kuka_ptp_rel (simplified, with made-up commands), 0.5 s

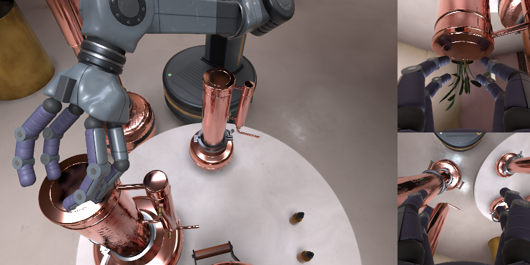R joints 89 29 -78 113 94 -101 -6, 534 24 572, 0 0 -100, 0 100 0, 151, tips 22 -87 176, 22 87 176, -22 87 176, -22 -87 176. L joints 55 38 -34 73 25 -64 -56, 926 477 591, 75 23 -62, -29 96 0, 65, tips 22 45 176, 22 -39 176, -22 -39 176, -22 39 175. Torso joints 469. Camera 891 714 921, -42 -38 -82, -68 74 1

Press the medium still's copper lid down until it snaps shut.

R: PTP_REL {A1 -0.01, A2 -0.02, A3 -0.02, A4 -0.07, A5 -0.01, A6 0.01, A7 -0.05}
L: PTP_REL {A1 -0.42, A2 -0.06, A3 -0.10, A4 -0.24, A5 -0.19, A6 0.59, A7 0.18}
L: GRIP(73.8)
